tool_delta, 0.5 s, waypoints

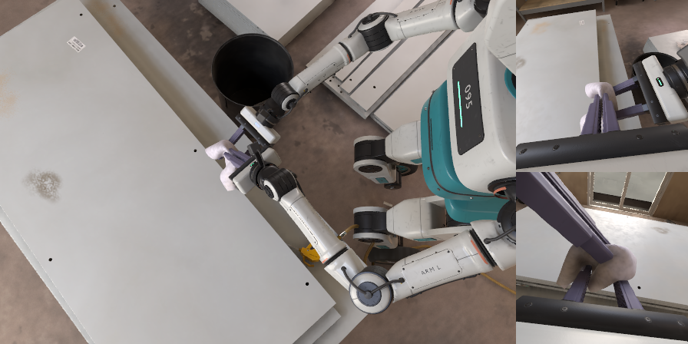R -57 1179 382, -63 53 -57, -68 0 74, 45. L -45 1111 382, -48 71 52, 74 0 68, 5. Camera 1827, 3 96 29, 100 -3 0

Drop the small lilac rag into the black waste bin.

R500500500500500500480 L500500500500500500495
